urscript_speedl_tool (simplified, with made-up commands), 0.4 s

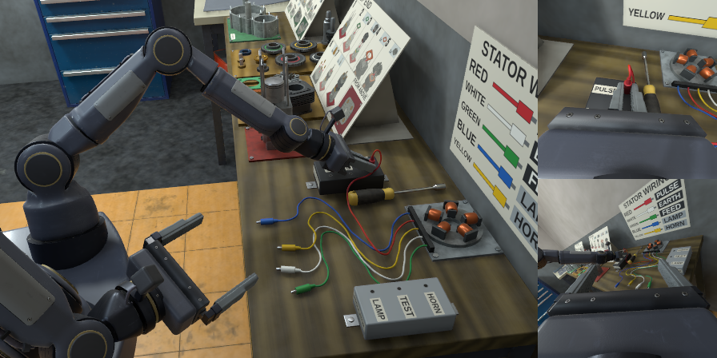R -89 486 504, 68 7 73, 65 40 -64, 110. L 212 670 978, 85 51 15, 17 0 -99, 12. Camera 737, -2 58 81, 100 4 0

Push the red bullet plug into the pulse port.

right: speedl(in_tool([0.000, -0.001, -0.003, 0.00, 0.00, 0.00]), a=5)
right: rq_move(0)
left: speedl(in_tool([-0.035, 0.000, 0.017, -0.01, -0.04, -0.01]), a=5)
left: rq_move(255)
